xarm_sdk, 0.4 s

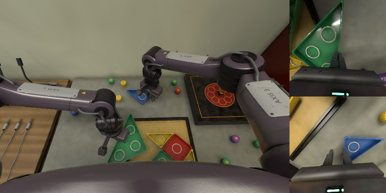R 529 -45 863, -1 0 -100, 63 78 -1, 28. L 304 117 873, 0 1 -100, 37 93 1, 4. Base. Camera 128 -1 1499, 54 -2 -84, -3 -100 0
right.set_servo_cartesian([528.8, -44.8, 862.6, -179.5, -0.3, 141.1])
right.set_gripper_position(220)
left.set_servo_cartesian([304.0, 117.4, 872.8, 179.6, 0.0, 158.3])
left.set_gripper_position(28)
base.move(0.0, 0.0, 0.0)

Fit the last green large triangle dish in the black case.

right.set_servo_cartesian([549.2, -33.0, 866.6, -179.9, 0.0, 133.8])
left.set_servo_cartesian([265.5, 64.1, 874.7, 179.9, -0.8, 178.7])
left.set_gripper_position(2)
base.move(0.0, 0.1, 0.0)
